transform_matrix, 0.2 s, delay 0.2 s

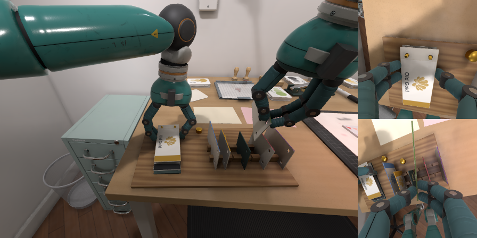R 416 -170 138, 22 9 -97, -27 -95 -15, 0, tips 0 -8 146, 12 7 146, -12 7 147. L 493 21 32, -5 10 -99, 1 -99 -10, 54, tips 0 36 145, 12 -35 147, -12 -35 147. Base. Head -1 35. Camera 195 -1 286, 82 -1 -57, -2 -100 0
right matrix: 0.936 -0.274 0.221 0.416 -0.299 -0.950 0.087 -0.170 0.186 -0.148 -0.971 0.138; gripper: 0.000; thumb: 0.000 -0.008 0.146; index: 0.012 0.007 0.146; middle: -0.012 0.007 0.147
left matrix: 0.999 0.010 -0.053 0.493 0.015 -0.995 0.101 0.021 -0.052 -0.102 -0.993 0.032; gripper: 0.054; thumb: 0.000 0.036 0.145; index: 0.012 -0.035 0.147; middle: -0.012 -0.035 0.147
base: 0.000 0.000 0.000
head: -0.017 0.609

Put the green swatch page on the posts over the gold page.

right matrix: 0.628 -0.755 0.188 0.447 -0.750 -0.524 0.403 -0.169 -0.206 -0.394 -0.896 0.150; thumb: 0.000 -0.003 0.144; index: 0.012 0.004 0.145; middle: -0.012 0.005 0.146
left matrix: 0.999 0.010 -0.052 0.493 0.016 -0.995 0.100 0.021 -0.051 -0.100 -0.994 0.027; gripper: 0.056; thumb: 0.000 0.038 0.145; index: 0.012 -0.037 0.147; middle: -0.012 -0.036 0.147
